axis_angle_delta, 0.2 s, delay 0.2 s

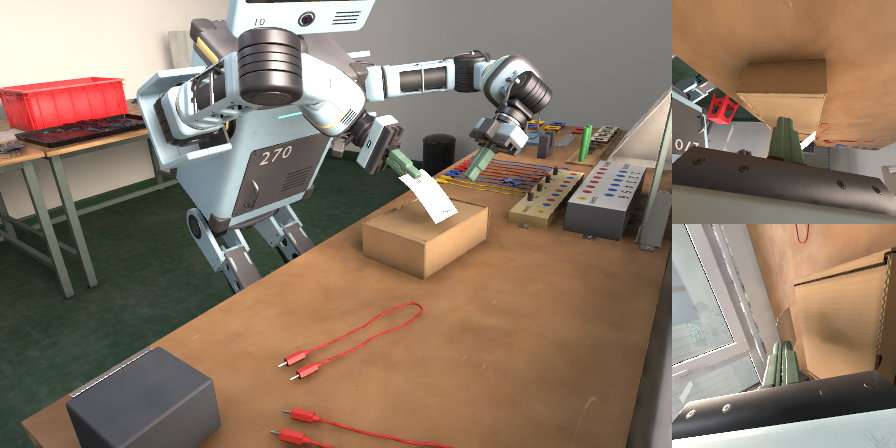R 476 0 166, 87 -2 -49, -49 -1 -87, 0. L 516 158 134, -24 -63 -74, 93 -37 1, 0. Base. Camera 978 -711 445, -65 64 -40, 71 70 -5

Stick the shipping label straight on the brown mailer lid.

right position: -2.0 3.5 -3.2; rotation: 0.98 0.01 -0.21 0.5; gripper: 0.0
left position: -0.3 -2.7 -0.2
base: 0.0 0.0 0.0
